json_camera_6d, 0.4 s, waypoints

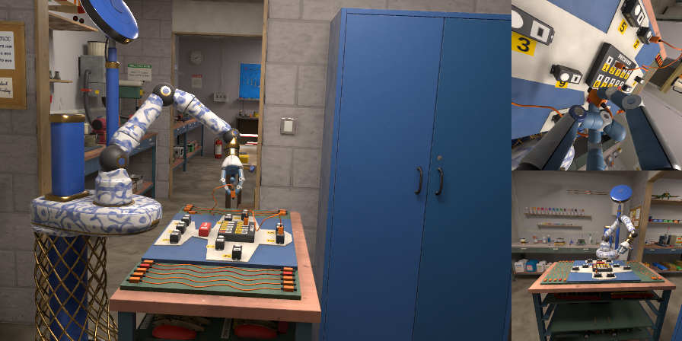R -90 82 1978, 5 89 -45, -5 -45 -89, 21, tips 0 28 102, 13 1 148, -14 3 147. Base. Camera 555, 4 -99 -15
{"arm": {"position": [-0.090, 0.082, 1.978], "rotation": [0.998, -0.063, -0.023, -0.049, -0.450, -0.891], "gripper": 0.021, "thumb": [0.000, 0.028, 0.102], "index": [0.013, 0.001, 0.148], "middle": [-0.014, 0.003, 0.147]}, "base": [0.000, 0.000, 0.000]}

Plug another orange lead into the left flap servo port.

{"arm": {"position": [-0.106, 0.136, 1.974], "rotation": [1.000, 0.017, 0.026, 0.031, -0.546, -0.838], "gripper": 0.007, "thumb": [0.000, 0.028, 0.102], "index": [-0.001, -0.001, 0.141], "middle": [0.000, 0.001, 0.140]}, "base": [0.000, 0.000, 0.000]}
